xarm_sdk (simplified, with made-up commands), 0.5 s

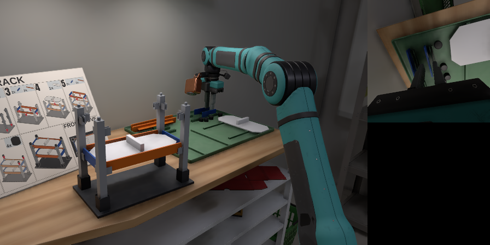R 619 -682 51, 0 0 -100, -91 42 0, 21. Camera 220 653 446, 34 -88 -33, -93 -38 4
arm.set_servo_cartesian([619.2, -682.3, 50.6, -179.9, 0.0, -115.1])
arm.set_gripper_position(159)

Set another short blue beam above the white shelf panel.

arm.set_servo_cartesian([619.9, -682.7, 30.5, -179.9, 0.0, -115.0])
